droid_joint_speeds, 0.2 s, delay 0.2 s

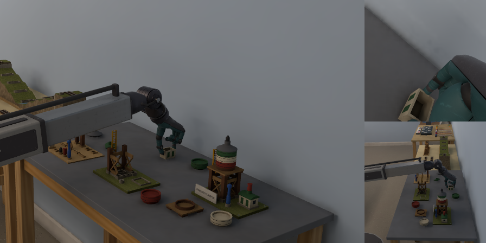R joints 1 96 286 -2 -60 5, 922 -10 31, -1 1 -100, 100 -9 -1, 19, tips 15 17 122, 15 71 123, 7 32 75, -8 28 68, -16 30 59. Torso joints 512. Base. Camera -386 -1318 678, 69 66 -28, 70 -71 5

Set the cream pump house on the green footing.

[-0.01, 0.20, -0.034, -0.24, -0.25, 0.42, 0.95, 0.000, 0.000, 0.000, 0.000, 0.000, 0.000, 0.000, 0.000, 0.000, 0.000, 0.000, 0.000, 0.000, 0.000, 0.000, 0.000, 0.000, 0.000, 0.00]
